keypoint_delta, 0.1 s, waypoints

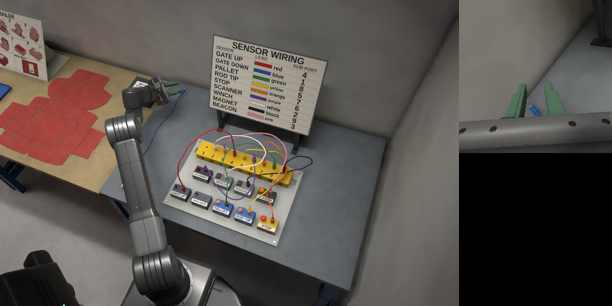R -303 1170 1116, 70 40 59, 40 46 -79, 26. Base. Camera 2116, -5 84 54, 100 6 0

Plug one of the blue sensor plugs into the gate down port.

R507505510466523513484507517 B500500500
